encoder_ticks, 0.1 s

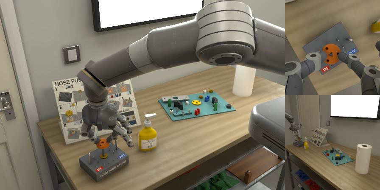R joints -92 66 -55 85 29 58 125, 462 506 959, 26 -9 -96, -33 -94 0, 22, tips 0 -24 176, 30 95 176, 0 22 179, -30 95 176. Torso joints 876. Base. Camera -308 716 1535, 80 -38 -46, -44 -90 -1
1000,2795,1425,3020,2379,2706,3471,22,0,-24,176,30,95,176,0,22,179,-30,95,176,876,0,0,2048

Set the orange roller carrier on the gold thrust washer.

998,2805,1424,3015,2380,2706,3482,7,0,-8,169,30,95,176,0,-3,168,-30,95,176,876,0,0,2048
